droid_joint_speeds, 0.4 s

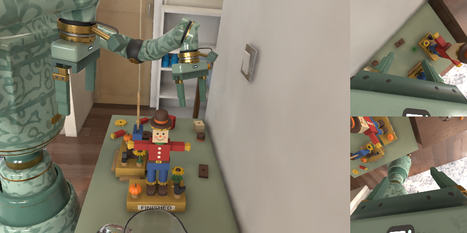R joints 125 57 -94 121 -107 126 -159, 361 -243 394, -9 0 -100, 0 -100 0, 110. L joints 74 9 -46 75 97 -125 -135, 597 46 284, 21 -23 -95, -72 -69 1, 75. Torso joints 340. Base. Camera 604 -717 635, -7 88 -48, 99 12 8

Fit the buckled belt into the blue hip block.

[0.00, 0.00, 0.00, 0.00, 0.00, 0.00, 0.00, 0.00, -0.45, -0.02, -0.12, -0.01, -1.14, 0.87, 0.37, 0.20, 0.000, 0.000, 0.000, 0.000]
